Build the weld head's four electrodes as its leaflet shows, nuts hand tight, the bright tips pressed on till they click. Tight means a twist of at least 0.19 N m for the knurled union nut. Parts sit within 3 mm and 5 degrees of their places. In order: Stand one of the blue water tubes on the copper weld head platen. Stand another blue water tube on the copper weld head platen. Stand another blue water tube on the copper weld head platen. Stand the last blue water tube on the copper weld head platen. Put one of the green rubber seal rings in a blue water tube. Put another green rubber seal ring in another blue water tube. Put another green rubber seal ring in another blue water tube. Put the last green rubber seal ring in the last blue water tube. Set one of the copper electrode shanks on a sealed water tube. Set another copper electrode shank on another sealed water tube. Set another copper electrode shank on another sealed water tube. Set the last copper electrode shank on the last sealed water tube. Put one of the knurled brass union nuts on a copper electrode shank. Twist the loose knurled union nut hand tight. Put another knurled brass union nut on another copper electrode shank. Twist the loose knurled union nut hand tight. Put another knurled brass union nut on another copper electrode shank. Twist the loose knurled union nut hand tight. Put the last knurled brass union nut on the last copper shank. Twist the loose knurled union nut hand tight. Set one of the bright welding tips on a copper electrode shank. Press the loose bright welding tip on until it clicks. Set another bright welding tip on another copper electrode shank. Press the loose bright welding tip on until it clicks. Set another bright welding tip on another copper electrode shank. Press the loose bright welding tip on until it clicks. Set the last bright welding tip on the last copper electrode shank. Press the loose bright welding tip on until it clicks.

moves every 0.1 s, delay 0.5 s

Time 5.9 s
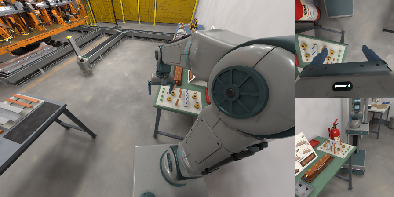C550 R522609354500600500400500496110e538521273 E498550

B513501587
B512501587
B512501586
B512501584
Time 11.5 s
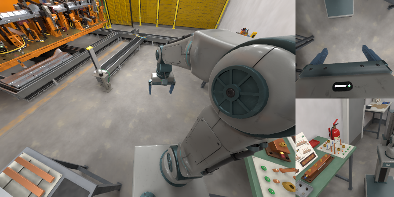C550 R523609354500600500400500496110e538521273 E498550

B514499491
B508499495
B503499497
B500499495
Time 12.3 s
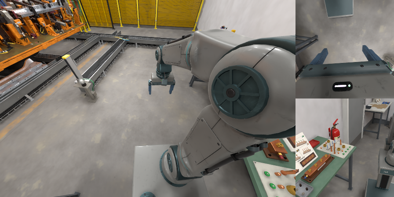C550 R523609354500600500400500496110e538521273 E498550

B505499465
R501500501 B506499461
B506499457
B507499452
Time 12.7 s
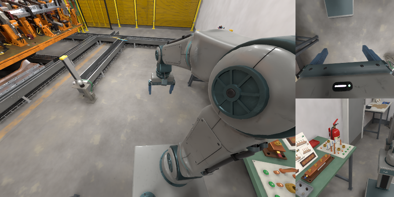C550 R523609354500600500400500496110e538521273 E498550

B508499447
B509499442
B509499438
B509499433
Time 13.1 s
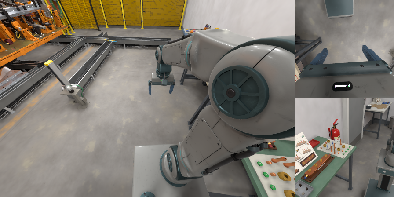C550 R523609354500600500400500496110e539521273 E498550

B509499429
B510498426
R501500500 B511498423
B511498421
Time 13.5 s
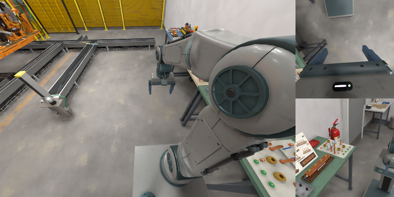C550 R523609354500600500400500496110e539521273 E498550

B511498420
B511498417
B512498415
B512498414
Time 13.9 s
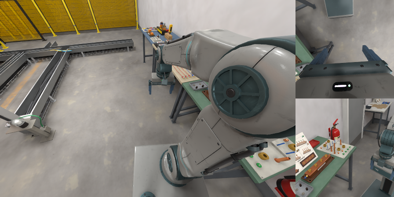C550 R523609354500600500400500496110e539521274 E498550

B512498414
B512498415
B512498415
B511498416
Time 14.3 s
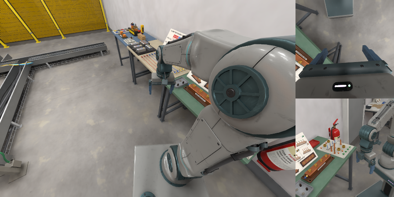C550 R523609354500600500400500496110e538521273 E498550

B511498416
B511497417
B511497419
B510497424
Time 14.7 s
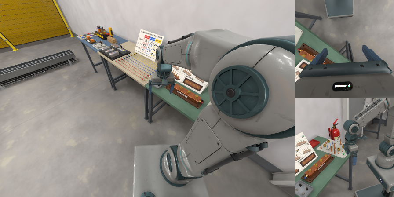C550 R523609354500600500400500496110e538521273 E498550

B510497428
B509497430
B508497433
B508497437
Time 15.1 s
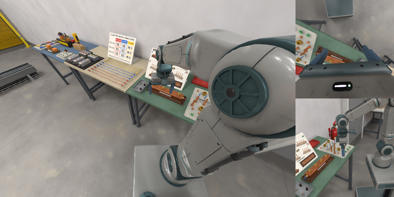C550 R523609354500600500400500496110e538521273 E498550

B507497441
B506497446
B505497450
B505497453
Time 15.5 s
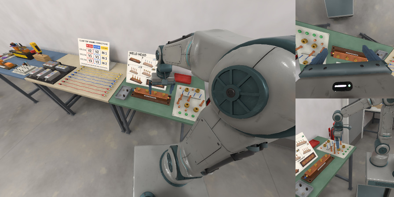C550 R523609354500600500400500496110e539521273 E498550

B505497459
R499500500 B504497465
B503497471
B502497476
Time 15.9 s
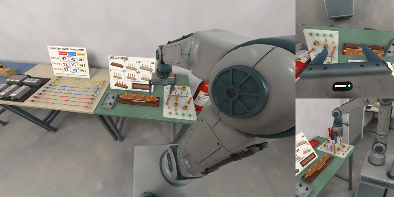C550 R523609354500600500400500496110e538521273 E498550

B502497481
B501497487
hold
hold
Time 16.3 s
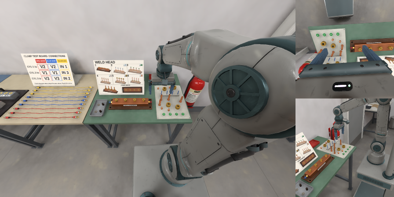C550 R523609354500600500400500497110e538521273 E498550

hold
hold
R500504505 B500500500
R501509512
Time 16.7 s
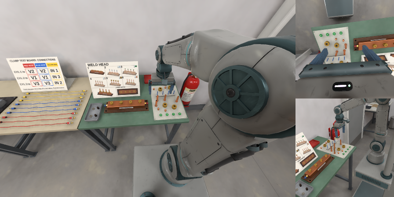C550 R523609354500600500400500496110e538521273 E498550

R501518524
R502525533500499500460
R502529538500499500460
R502531539500500500460
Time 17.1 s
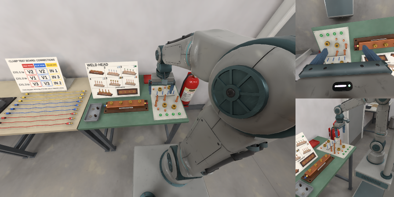C550 R523609354500600500400500496110e538521273 E498550

R502531539501500500460
R502532539501499500460
R502532539501499500464
R502533539
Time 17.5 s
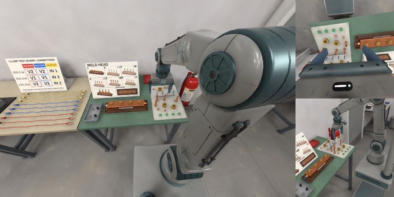C550 R523616363500600500400500496110e537522284 E498550

R502533538
R502533537
R501531532500499500500
R501528526
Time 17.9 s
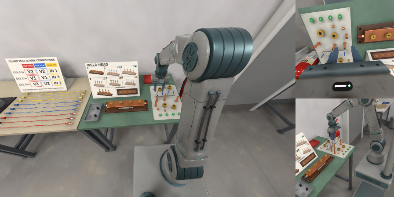C550 R524629380500600500400500495029e536528304 E498550

R501520517
R501513508
R500506503
hold
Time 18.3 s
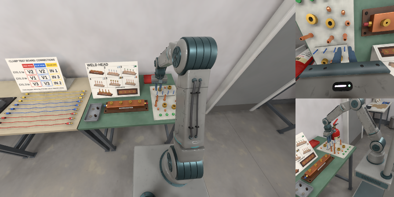C550 R525645398500600500400500495020e536541327 E498550

hold
hold
R500507500
R500514500
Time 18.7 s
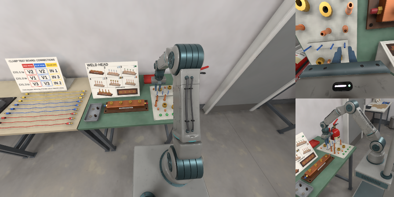C550 R526653404500600500400500494020e535546333 E498550

R500516500
R500512500
R500507500
R500504500
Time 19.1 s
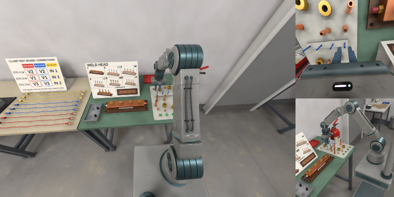C550 R526654405500600500400500494020e535546333 E498550

hold
hold
R500500500500500500480
hold
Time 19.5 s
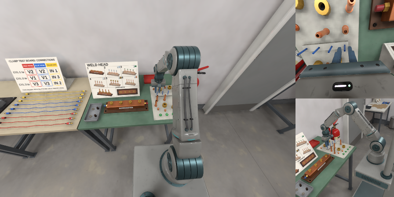C550 R526660405500600500400500494020e535548335 E498550

hold
hold
R500498500
R500492500
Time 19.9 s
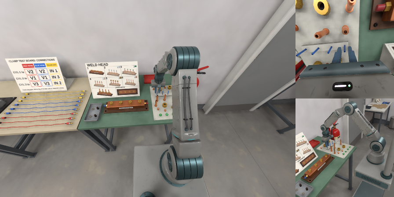C550 R526660405500600500400500494016e535548335 E498550

R500485500
R498477499
R493472498
R480475493
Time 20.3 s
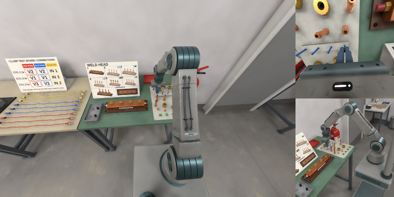C550 R526660405500600500400500494004e535549335 E498550

R467480488
R457484485
R453486484
R452489483
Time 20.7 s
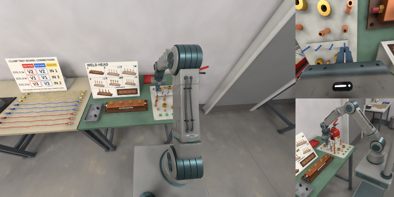C550 R524651404500600500400500494004e535545331 E498550

R451490483
R451491483
R451492483
R451493483
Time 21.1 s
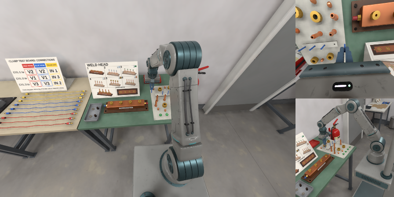C550 R510644399500600500400500494004e530541327 E498550

R451494483
R450495483
R450495483
R451496483
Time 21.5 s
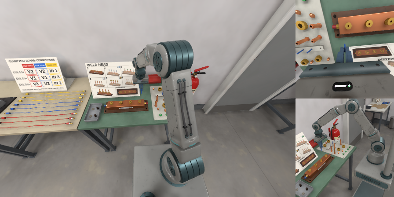C550 R487640391500600500400500494004e520540322 E498550

R451497483
R451499483501500500500
R451501483
R455503484
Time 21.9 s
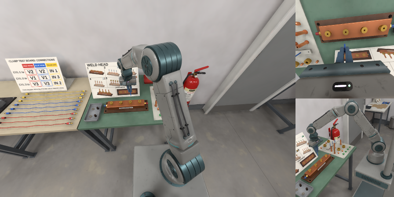C550 R468638385500600500400500494004e513540320 E498550

R462506487
R475508491
R487508495
R495504498500500501500
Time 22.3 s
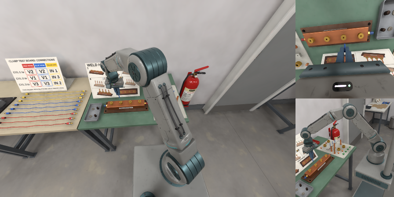C550 R447637378500600501400500494004e503544319 E498550

hold
R500500500
hold
hold
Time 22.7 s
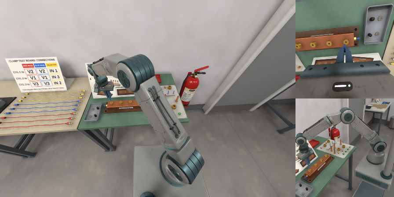C550 R433639373500600501400500494004e494549318 E498550

R501506501
R501512501
R500513501
R500510500
R500510500
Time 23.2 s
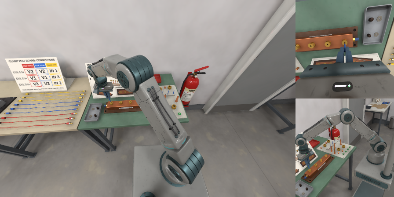C550 R432640373500600501400500494004e494550319 E498550

R500512500
R500511500
R501506500
R501502500
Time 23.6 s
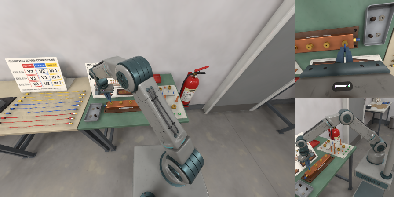C550 R432645373500600500400500494004e493551320 E498550

hold
hold
R500500500500500500515
hold
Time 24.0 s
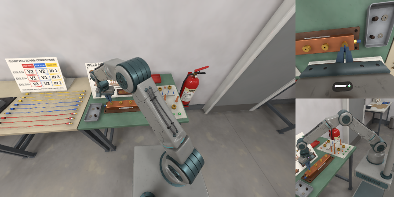C550 R432649373500600501400500494004e492552321 E498550

hold
hold
R500495500
R500487500
R505481501
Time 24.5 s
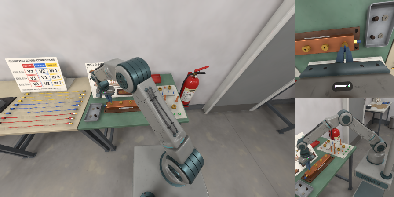C550 R432649373500600501400500494019e492553321 E498550

R513479504
R526482508
R541488513
R550494516
R554497517
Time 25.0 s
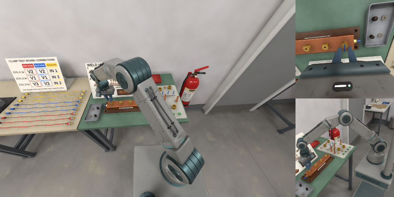C550 R432647373500600501400500494019e492552320 E498550

R554499516
R554501517
R554503517
R553503517
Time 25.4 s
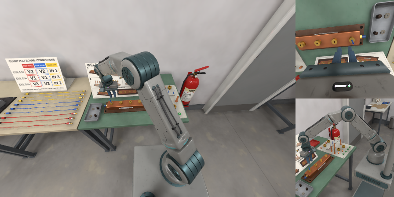C550 R445639377499600501400499494019e503544319 E498550

R553504516
R553504516
R554505517
R554506517
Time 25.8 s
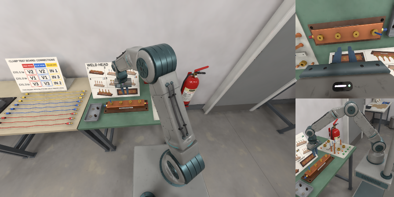C550 R468639384499600501400499494019e514540320 E498550

R553508517
R553508516
R553509516
R553510516
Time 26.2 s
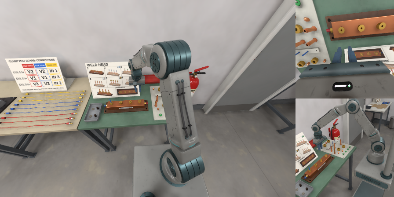C550 R491641391499600501400499494019e523539321 E498550

R550513515
R545514514
R534514511
R521513507
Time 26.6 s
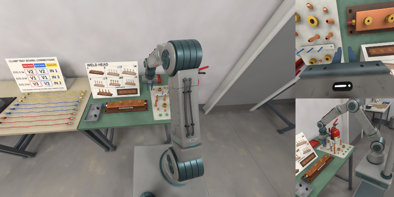C550 R511644397499600501400500494019e530540324 E498550

R509509503
hold
hold
R500500500
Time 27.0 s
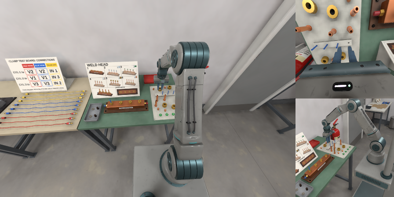C550 R534650404500600500400500494019e540544331 E498550

hold
R500504500
R500511500
R500515500
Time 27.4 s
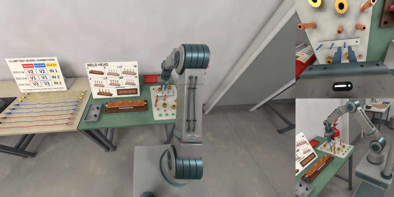C550 R538653405500600501400500494019e541545332 E498550

R500515500
R500510500
R500506500
hold
hold
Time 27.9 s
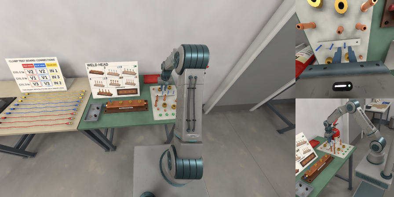C550 R538656406500600501400500494019e541547334 E498550

R500500500500500500480
hold
hold
hold
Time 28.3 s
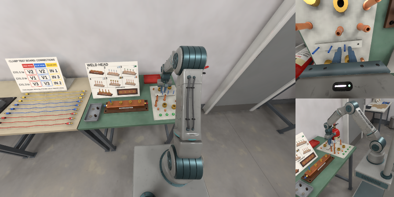C550 R538660406500600501400500494019e541548335 E498550

R500499500
R500492500
R499484499
R497476498
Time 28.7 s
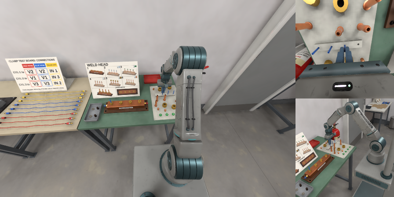C550 R538660406500600501400500494004e541548335 E498550

R492472497
R478474492
R463479487
R454484484
R451487482
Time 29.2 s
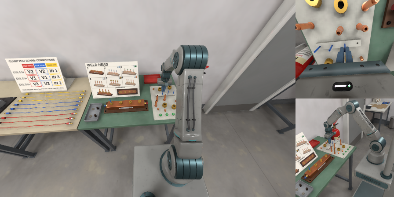C550 R538656405500600501400500494004e540547334 E498550

R450488482
R449490481
R449492481
R449492482
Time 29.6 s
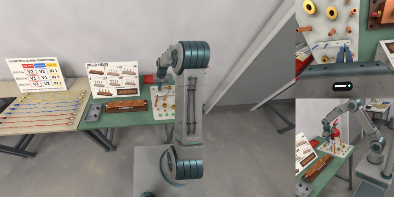C550 R524645401500600501400500494004e535540326 E498550

R449492482
R449494481
R449495481
R449496482
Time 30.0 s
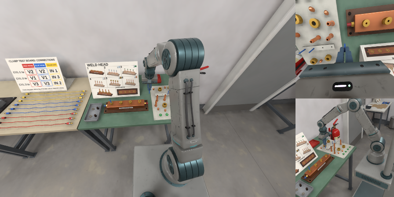C550 R505641394500600501400500494004e528538322 E498550

R448498482
R449500481
R453502483
R460505485
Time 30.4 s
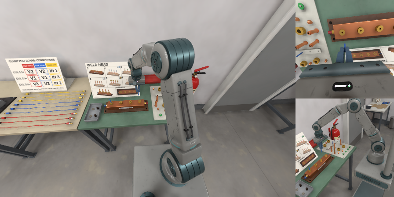C550 R480638385500600501400500494004e518537317 E498550

R473507490
R485508495
R494505498
hold
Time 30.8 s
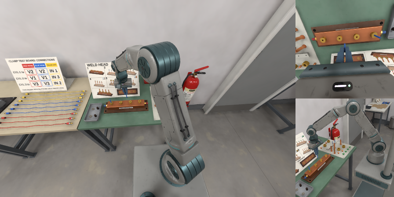C550 R459637377500600501400500494004e509540316 E498550

hold
hold
R501506500
R501512500
